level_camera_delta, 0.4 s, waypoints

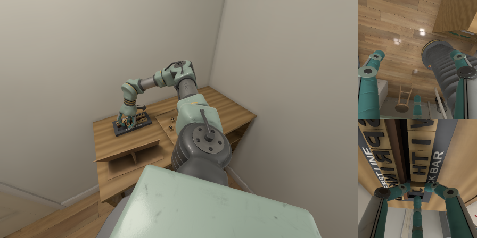R -316 524 513, -33 94 -13, 5 -11 -99, 29, tips 0 -24 147, 20 13 147, -17 10 145. L -426 323 -130, 0 100 0, 27 0 96, 142, tips 0 82 147, 71 -41 147, -71 -41 147. Base. Head -74 43. Camera 1412, 0 68 73, 100 0 0

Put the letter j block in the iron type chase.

R508502502501500501485t500503499i496496499m499500500 L500500500500500500500 B500500500
